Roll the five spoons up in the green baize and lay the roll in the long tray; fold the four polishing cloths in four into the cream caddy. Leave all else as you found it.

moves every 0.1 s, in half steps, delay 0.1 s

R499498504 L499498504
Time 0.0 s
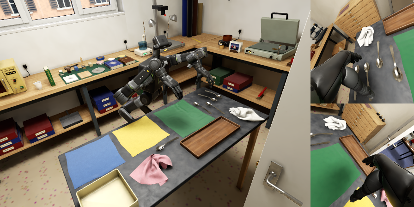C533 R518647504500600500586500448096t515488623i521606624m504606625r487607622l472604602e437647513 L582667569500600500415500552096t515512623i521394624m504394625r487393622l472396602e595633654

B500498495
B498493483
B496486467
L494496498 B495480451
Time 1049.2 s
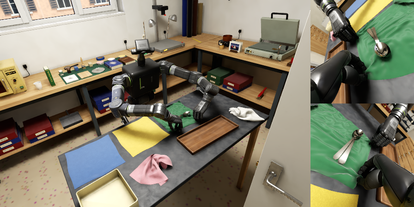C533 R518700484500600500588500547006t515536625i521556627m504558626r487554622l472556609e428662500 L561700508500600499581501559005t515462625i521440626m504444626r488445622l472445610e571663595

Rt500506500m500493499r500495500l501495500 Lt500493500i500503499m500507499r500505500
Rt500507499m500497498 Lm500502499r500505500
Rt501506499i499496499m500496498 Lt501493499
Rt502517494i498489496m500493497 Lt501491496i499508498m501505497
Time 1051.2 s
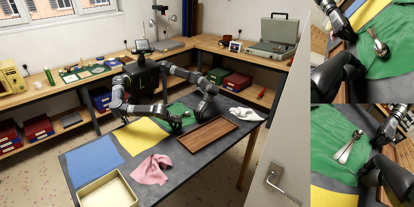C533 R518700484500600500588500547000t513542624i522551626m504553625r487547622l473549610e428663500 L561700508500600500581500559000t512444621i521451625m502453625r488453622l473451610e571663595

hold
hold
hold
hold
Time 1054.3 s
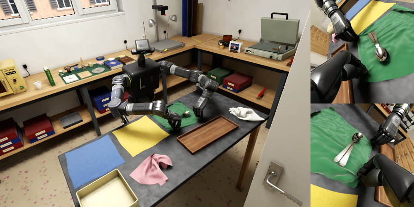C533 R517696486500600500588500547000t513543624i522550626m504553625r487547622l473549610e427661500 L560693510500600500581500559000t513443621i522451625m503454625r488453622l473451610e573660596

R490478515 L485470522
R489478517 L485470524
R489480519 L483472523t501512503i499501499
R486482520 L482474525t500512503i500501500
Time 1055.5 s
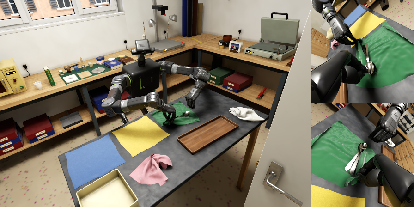C533 R509688496500600500588500547000t513543624i522550626m504553625r487547622l473549610e417659499 L549683525500600500581500558000t514449619i523452625m503454624r488449622l473448610e581659608

R485508522 L485514524t496507501
R486510520 L488512521m499496502
R490508515 L490508515i502496501
R494504511 L494504511t496507501
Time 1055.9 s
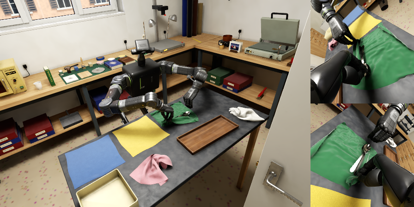C533 R506690500499600500588500547000t513543624i522550626m504553625r487547622l473549610e413659500 L546686529500600500581500558000t514449618i524452625m503454624r488449622l473448610e582661612

L496502505
hold
Lt495506502
hold
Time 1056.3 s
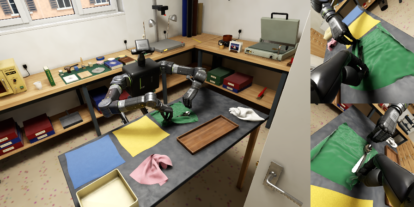C533 R505691502499600501588500547000t513543624i522550626m504553625r487547622l473549610e412660500 L546687530500600500581500558000t514451617i526448626m503453625r488449622l473448610e583662613

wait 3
L503498493500502500500t495506502m500496501r500499500l500499500
L507498481500506500500t495514503i500494501m499490502r500493501l499494500
L513496464500512500500t495524504i501485503m499484502r500485500l499487500
L519498449500516500500t494528504i499483502m498478503r500482500l500483500
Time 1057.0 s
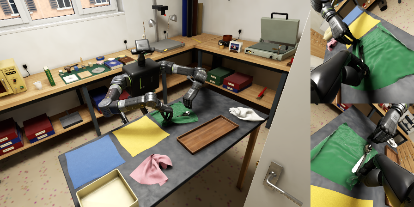C533 R506691502499600501588500547000t513543624i522550626m504553625r487547622l473549610e412660500 L546687528500600501582500557000t514452618i526447626m503451624r488447622l472446610e582662611

L521502439500518500500t499518502i498483502m500486500
L521508438498520499500t501508501i497492499m501491499r500494500l501491499
L515514448499518497500t503502501i497497498r500498500
L511520459499516497500t503500501l500498500
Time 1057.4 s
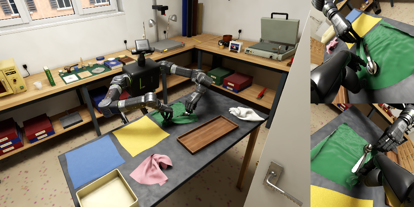C533 R505691501499600501588500547000t513543624i522550626m504553625r487547622l473549610e412660500 L551688515499600501589500545034t510479622i524428628m503430626r487430622l473429609e572660596

L507524464499516497500t503499501i499501499
L506524468500514500500t502499501i499501499m501500500
L504522472500512500500
L504518478500510500500t501499501
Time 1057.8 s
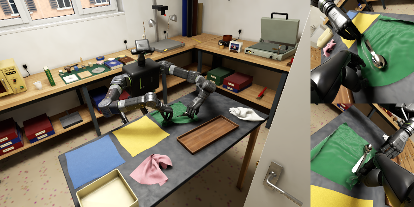C533 R505691502499600501588500547000t513543624i522550626m504553625r487547622l473549610e412660500 L552692509500600501593500537034t513478623i523429626m503429626r487429622l472427609e565659588

L504512484498508499500
R499498504 L501508492498506499500t501499501
Li499500500
Lt501499501
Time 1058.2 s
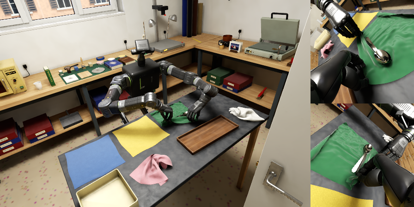C533 R505691501499600501588500547000t513543624i522550626m504553625r487547622l473549610e412660500 L553696505500600500595500531033t514477624i522430626m504429626r487429622l472427609e558657582

Lt501500500
Lt501500500
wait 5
L500500506
L500502506
L500506506
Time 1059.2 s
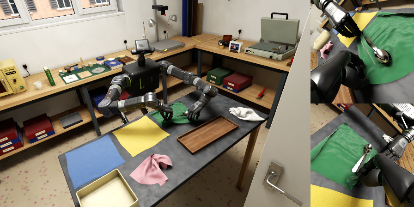C533 R505691502500600501588500547000t513543624i522550626m504553625r487547622l473549610e411660500 L553696505500600500595500531032t515477624i521430626m504429626r487429622l472427609e558657582

L500508504
L500510504
L499510504
L498508506
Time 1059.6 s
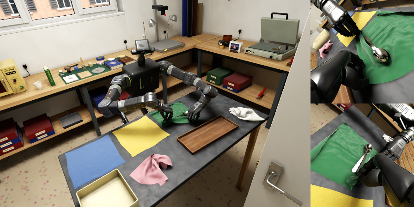C533 R505691502499600501588500547000t513543624i522550626m504553625r487547622l473549610e411660500 L553698505500600500595500531032t515477624i521430626m504429626r487429622l472427609e558658582

hold
L500500504
hold
hold
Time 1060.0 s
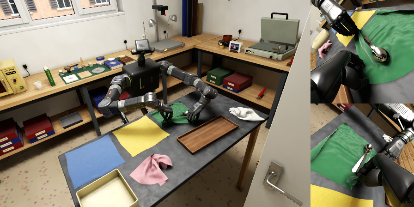C533 R505691502499600501588500547000t513543624i522550626m504553625r487547622l473549610e411660500 L553699505500600500595500531032t515477624i521430626m504429626r487429622l472427609e559659583

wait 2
L500502504
L500504504
L500506504
hold
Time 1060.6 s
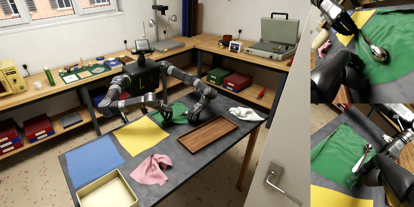C533 R505691502500600501588500547000t513543624i522550626m504553625r487547622l473549610e411660500 L553700505500600500595500531032t515477624i521430626m504429626r487429622l472427609e559660583

hold
Lt500497500i500504500m500504500r500503500l500502500
L497504503t500495500i500506500m500506500r500506500l500505500
L495504502i500506500
L495504502t500495500i500507500m500506500r500506500l500505500
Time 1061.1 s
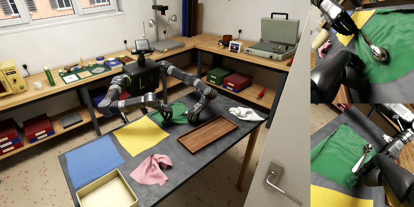C533 R505691502500600501588500547000t513543624i522550626m504553625r487547622l473549610e411660500 L553700505500600500595500531027t515475624i521432626m504432626r487432622l472429609e559660583

L495504502t500496500i500507500m500506500r500506500l500506500
L495504502t500496500i500507500m500506500r500506500
L495504502t500496500i500507499m500506499r500506500l500506500
L497504503t500495500i500507499m500506499r500506500l500506500
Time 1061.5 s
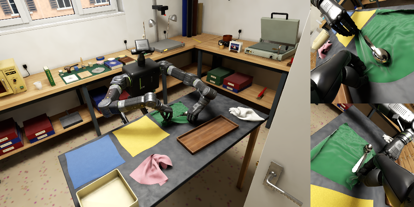C533 R505691502500600501588500547000t513543624i522550626m504553625r487547622l473549610e411660500 L551700504500600500595500531014t515469624i521440626m504440626r487440622l472437609e558660582

L497504503t500495500i500507500m500506500r500506500l500506500
L495504502t500495500i500506500m500505500r500506500l500506500
L495504502t500495500i500507499m500505500r500506500l501506500
Lt500495500i500507498m500506500r500506500l501506500
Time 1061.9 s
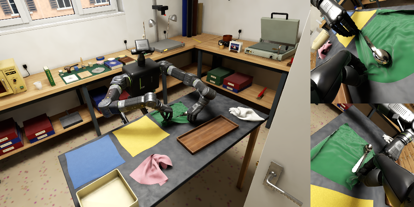C533 R505691502500600501588500547000t513543624i522550626m504553625r487547622l473549610e412660500 L550700504500600500595500531004t515465625i521446626m504446626r487447622l472443610e558660582

Lt500494500m500505500l501506500
Lt500496499i500503499m500501499r500503499
Lt502482494i499510496m501505497
Lt504470487i498517493m501509495
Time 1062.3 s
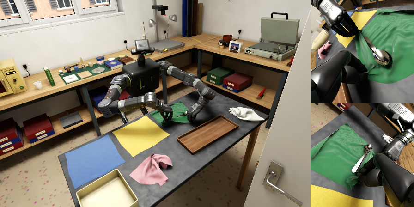C533 R505691502500600501588500547000t513543624i522550626m504553625r487547622l473549610e412660500 L550700504500600500595500531000t515463626i522449626m504450626r487452622l473450610e558660582

Lt505462480i497522490m501512494
hold
Lt506463481
hold
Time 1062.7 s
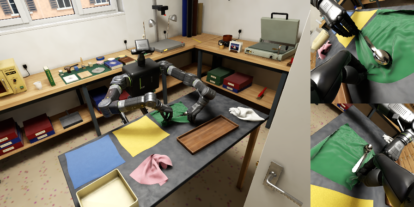C533 R505691502500600501588500547000t513543624i522550626m504553625r487547622l473549610e411660500 L550700504500600500595500531000t514461625i521448626m502452625r487453621l473451610e558660582

Lt505463481i497523489
L500500504m503510495
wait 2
L500496506500498500500
L499492508t504463481
L499486508500496500500
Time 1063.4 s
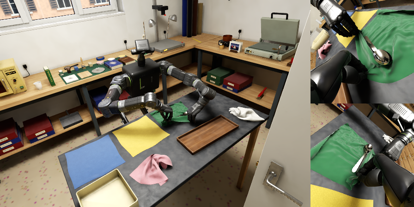C533 R505691502500600501588500547000t513543624i522550626m504553625r487547622l473549610e411660500 L550699504500600500595500532000t515460625i522448626m502453625r487453621l473451610e559660583

L500484506
L500484506
L500488506500498500500
L500490506
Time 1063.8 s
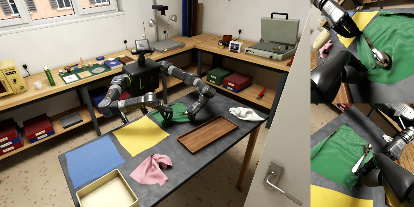C533 R505691502500600501588500547000t513543624i522550626m504553625r487547622l473549610e411660500 L550697505500600501594500533000t516460625i523448626m502453625r487453621l473451610e560660584

hold
hold
hold
L500494504500498500500
R501498503 L502492507
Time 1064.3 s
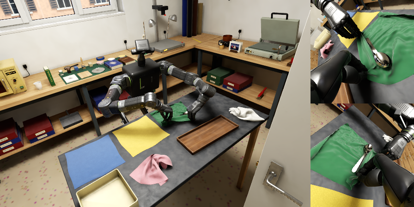C533 R505691502500600501588500547000t513543624i522550626m504553625r487547622l473549610e411660500 L550696505500600501594500534000t516460625i523448626m502453625r487453621l473451610e561660584

R502498505 L502486511498496499500
R504498506 L503480516498492499500
R504498506 L505476521500490500500
R504498506 L506472524499490502500
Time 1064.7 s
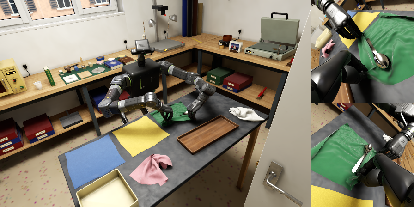C533 R506691502500600501588500547000t513543624i522550626m504553625r487547622l473549610e412660500 L551693507501600500593499538000t516460625i523448626m502453625r487453621l473451610e565660588

R504498506 L503474525499490502500
R503498508 L501476526500492500500
R502498507 L499478530500494500500
R501498509 L497480531500496500500
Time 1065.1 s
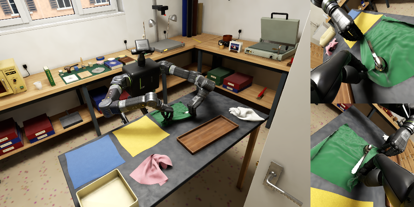C533 R506691503499600501588500547000t513543624i522550626m504553625r487547622l473549610e412660500 L551689511500600500590500543000t516460625i523448626m502453625r487453621l473451610e570660593

R501498509 L494482532500496500500
R500498511 L492484531
R500498511 L494484534502496501500
R500498511 L492488533e518498526
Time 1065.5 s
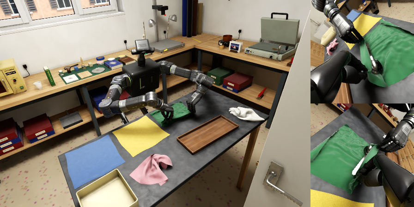C533 R507691504499600501588500547000t513543624i522550626m504553625r487547622l473549610e412660500 L550686516501600500589500545000t516460625i523448626m502453625r487453621l473451610e573661598

R498500510 L492492531
R498502510498502499500 L491496531
R498502510 L491502529
R498502512500502500500 L489504528
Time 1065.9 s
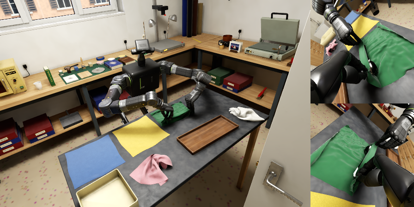C533 R507692506500600500589500546000t513543624i522550626m504553625r487547622l473549610e412660500 L549685523500600501589499546000t515460625i523448626m502453625r487453621l473451610e578661604

R495502513500502500500 L489508528
R495504513500504500500 L489508528
R496502511 L491508524
R498502510 L492506521
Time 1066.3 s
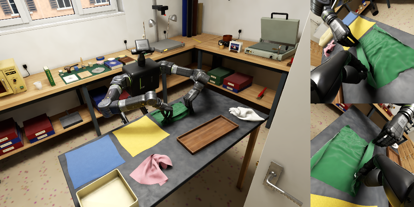C533 R506692508500600500590500545000t513543624i522550626m504553625r487547622l473549610e410661500 L547687528500600501589499546000t516460625i523448626m502453625r487453621l473451610e580664608

R497500507500502500500 L494506515
R498500506 L496502511
hold
hold
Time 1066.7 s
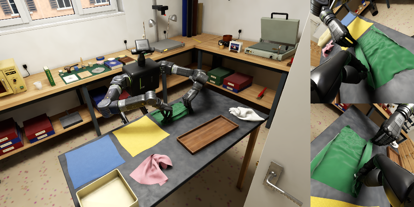C533 R506693509500600500590500544000t513543624i522550626m504553625r487547622l473549610e410661500 L546688530500600501589500546000t516460625i523448626m502453625r487453621l473451610e581665610

hold
R499500502 L500500504
R499500504 L498502506
R499502504 L497504507
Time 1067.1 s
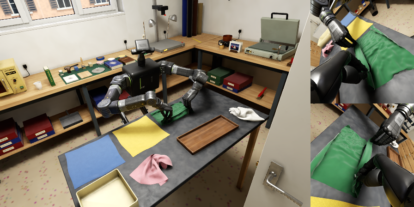C533 R506693509500600500590500544000t513543624i522550626m504553625r487547622l473549610e410661500 L546688531500600501589500546000t516460625i523448626m502453625r487453621l473451610e581665610

R498502506 L495506507498498499500
R496504505 L496510509
R495504507 L494512511
R495504507 L494514511
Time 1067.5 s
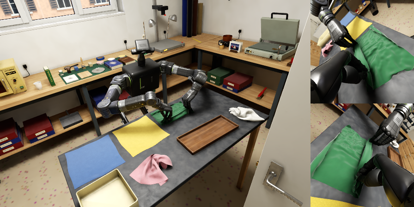C533 R505694509500600500590500544000t513543624i522550626m504553625r487547622l473549610e409661500 L545690532500600500588500547000t516460625i523448626m502453625r487453621l473451610e582666611

R496504505 L494512511
R496504505 L494510511
R498504506 L495508509
L497508507
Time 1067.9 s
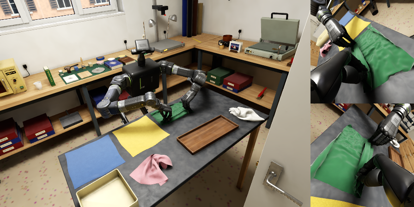C533 R505695510500600500590500544000t513543624i522550626m504553625r487547622l473549610e409662500 L544692533500600500588500547000t516460625i523448626m502453625r487453621l473451610e582668613

R499500504 L498504506
hold
hold
hold
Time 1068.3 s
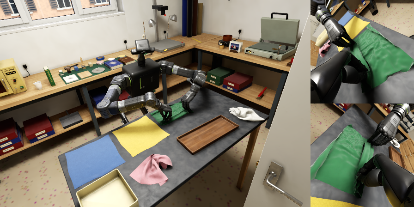C533 R504696511500600500590500544000t513543624i522550626m504553625r487547622l473549610e408662500 L544693534500600500588500547000t516460625i523448626m502453625r487453621l473451610e582669614

Rt506530484i497482491m501492496r500502500l499502500 Lt504467484i496520491m503507496r500498501l499498500
Rt504513493i498495497m501501498r500508500l498508501 Lt501485493i498507497m502497499r500490501l499493500
Rt502491499i499513501m500511500r500516500l498516501 Lt500506498i499489500m500487500r500484501l498484501
Rt502484500i500517500m500514500r500518500l500517500 Lt499514500i499486499m499485500r500482500l500484500
Rt503481501i500518500m500514501 Lt499517501i498484499m500483500l500489500
